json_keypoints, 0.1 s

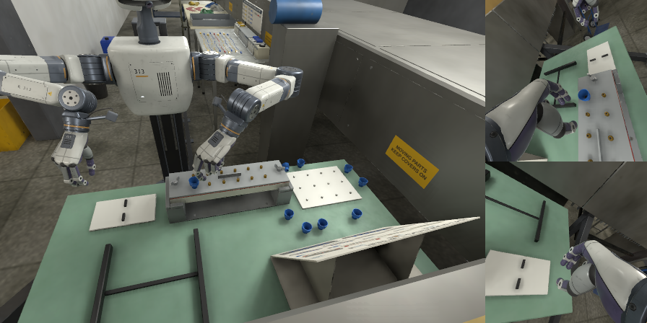R 485 -208 165, -1 1 -100, 92 -38 -1, 26, tips 15 27 125, 24 67 125, 6 68 125, -10 40 66, -21 39 60. L 555 152 191, 0 0 -100, -44 90 0, 43, tips 15 -18 125, 24 -76 126, 6 -76 126, -10 -40 66, -22 -40 59. Base. Camera 1085 97 690, -73 21 -65, 24 97 5
{"right": {"points": [486.4, -209.1, 285.2, 463.9, -199.4, 165.4, 506.5, -216.9, 164.9], "thumb": [15.3, 26.6, 124.6], "index": [23.5, 67.3, 125.2], "middle": [6.3, 67.9, 125.1], "ring": [-9.9, 40.1, 65.6], "little": [-21.4, 39.3, 59.7]}, "left": {"points": [554.9, 152.9, 311.0, 540.9, 180.9, 190.9, 568.4, 124.0, 191.0], "thumb": [14.7, -17.8, 124.6], "index": [23.9, -75.9, 125.6], "middle": [5.9, -76.1, 125.7], "ring": [-9.8, -40.0, 65.8], "little": [-22.0, -39.9, 58.8]}, "base": [0.0, 0.0, 0.000]}

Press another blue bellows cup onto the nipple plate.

{"right": {"points": [486.7, -208.2, 285.6, 464.2, -198.6, 165.9, 507.0, -216.2, 165.3], "thumb": [15.2, 26.0, 123.8], "index": [23.9, 66.8, 125.4], "middle": [5.8, 67.9, 125.4], "ring": [-10.0, 40.9, 65.2], "little": [-21.2, 39.5, 60.1]}, "left": {"points": [573.2, 206.4, 301.9, 556.9, 232.8, 181.9, 589.0, 179.1, 182.0], "thumb": [15.1, -17.1, 124.2], "index": [23.8, -75.9, 125.7], "middle": [5.8, -76.0, 125.8], "ring": [-9.9, -40.0, 65.9], "little": [-21.0, -38.9, 59.5]}, "base": [-0.1, 0.0, 0.000]}
